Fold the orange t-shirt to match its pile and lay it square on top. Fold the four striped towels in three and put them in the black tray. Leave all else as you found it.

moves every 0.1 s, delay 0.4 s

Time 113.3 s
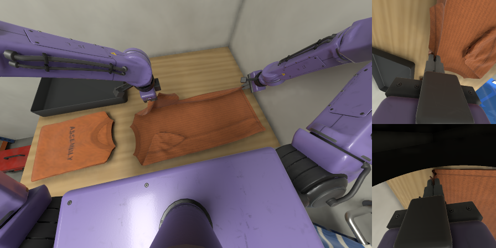C566 R583645372489588547524548415006e591527300 L463616330495597525526526407005e417515268 E488566

R501503495506500502500 L507520474e519495499
R501504495506500501500 L507523475e524497502
R501505494506500501500 L507526476e528498504
R502501500500500500500 L500492507e492501499
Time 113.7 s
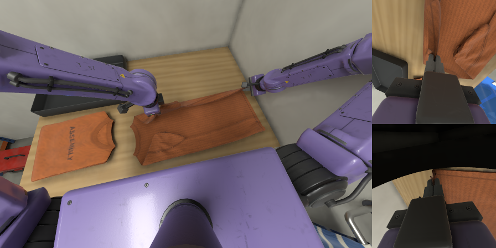C566 R584646370488583554523555420006e600530295 L466622318494596527526528407005e422512265 E488566

Le481501497
hold
hold
R501500499 L501499500
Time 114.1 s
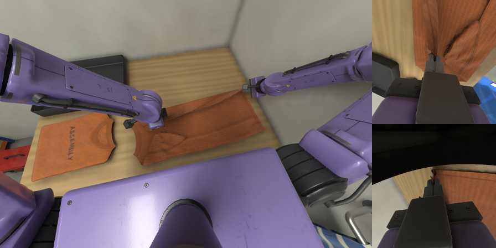C566 R584646369487582556523558422006e605532293 L469630309494596527526528407005e431510265 E488566

hold
hold
hold
hold
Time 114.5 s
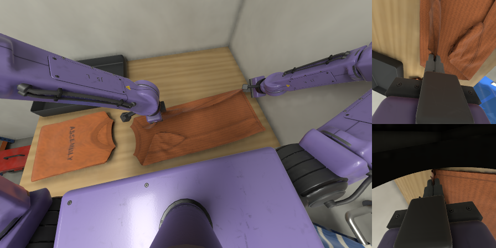C566 R584646369487582556523558422006e605532293 L468625314494596527526527407005e426510264 E488566

hold
hold
hold
hold
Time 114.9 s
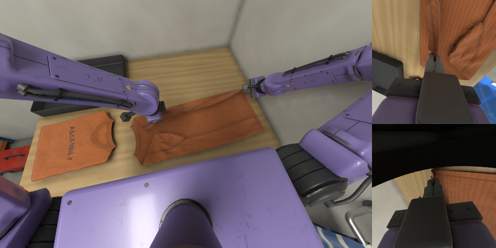C566 R584646369487582556523558422006e605532293 L468625314494596527526527407005e426510264 E488566

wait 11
R501500500499500500500 L501502498
R501500499498500500500 L502504495
R501501499496500499500 L503507492
R500501498495500499500 L503510490499500500500
R500502498493500498500 L503513489
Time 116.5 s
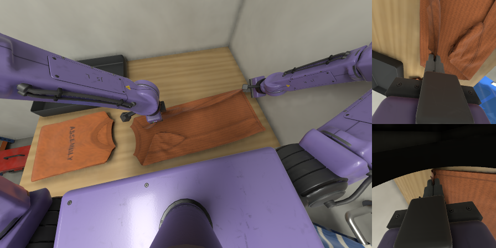C566 R584646369487582556523558422006e605532293 L468625314494596527526527407005e427510264 E488566

R500502498492500498500 L503515487498500500500
R500503498492500498500 L503517487
R500503497492500498500 L503517487498500499500e513504508
R501503497492500498500 L503518488498500499500e513505508
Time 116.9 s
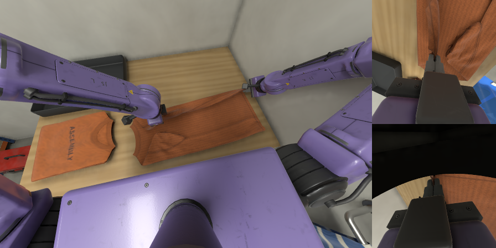C566 R584647369488585552523553419006e599530296 L469628311494596526526527407005e430510265 E488566

R501503497492500498500 L503518489e515505508
R501504497492500498500 L503519490498500500500
R501505497492500498500 L503519490
R501505496492500499500 L503518491
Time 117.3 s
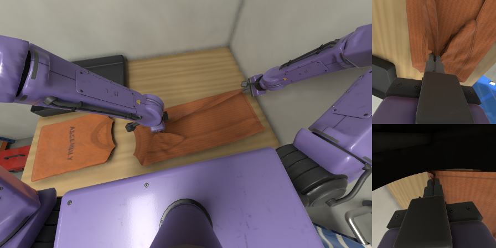C566 R584648368490589544524545414006e593528299 L470634307494597525526525407005e434511266 E488566

R501504497493500499500 L502516493499500499500
R501503497495500499500 L501512495
R500502498497500499500 L500509497
R500501499 L500505498499500500500
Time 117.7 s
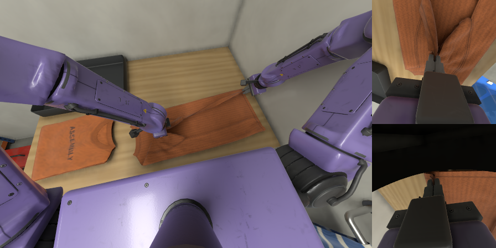C566 R585649367493594535525535410006e585527303 L471641303494597522526523406005e441513270 E488566

R500500499499500500500
hold
R500500500
hold
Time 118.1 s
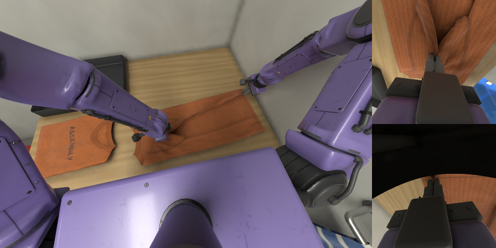C566 R585651366494596528526528408006e580527306 L471646301495598521526522406005e448515271 E488566

hold
hold
hold
hold
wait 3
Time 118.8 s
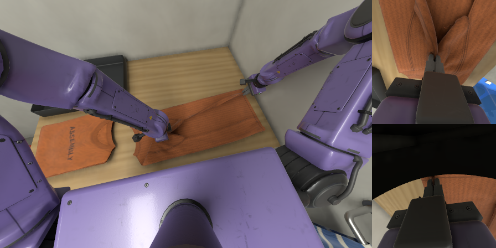C566 R585651366494596527526528407006e580527306 L471646301495598520526521406005e447515272 E488566

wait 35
R500500498 L500500499
R500501497 L500501498
R501502495499500499500 L501502497
R502502493 L501502496499500500500
R502503491 L501503495498500499500e495503505
R502503491498500500500 L501504494e491504507
R502503491 L501504494e491505507
R502503492 L502503495499500500500
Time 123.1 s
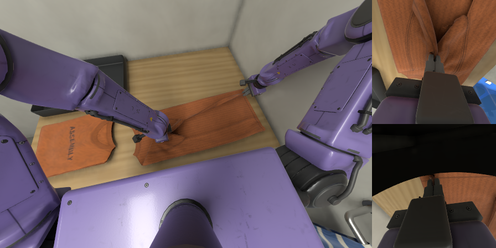C566 R585651365494596526526527407006e580527306 L472647300495598520526521406005e448515271 E488566

R501502493499500499500 L501502497
R501501496 L501502498499500500500
R501501498
hold
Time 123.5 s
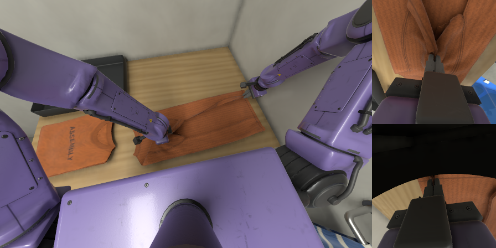C566 R586653361494597525526525407006e581527306 L472648298496598519526519405005e446516273 E488566

hold
hold
hold
R500499497500499501516 L500499497499500499519
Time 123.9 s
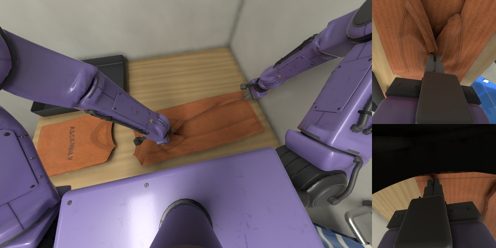C566 R586653360495597524526524407006e581527306 L472649297496598517526518405005e445517274 E488566

R500497494499499501521 L501498494497500499524
R501494490497499500500 L503495489495499498500
R501491488495499499506 L504492486494499498505
R501486486493498498500 L504488486493498498500
R501483486493498498500 L504485488493498499500
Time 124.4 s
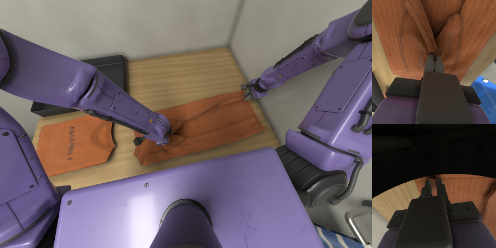C566 R587653359494597524527524407027e581527305 L473649297497599516526516405029e443517275 E488566

R500482486493497498500 L505483492495497499500
R498482486494497498500 L506483496497496499500
R497481487495496498500 L508483498498496499500
R496481487496496499504 L509483499498496500504
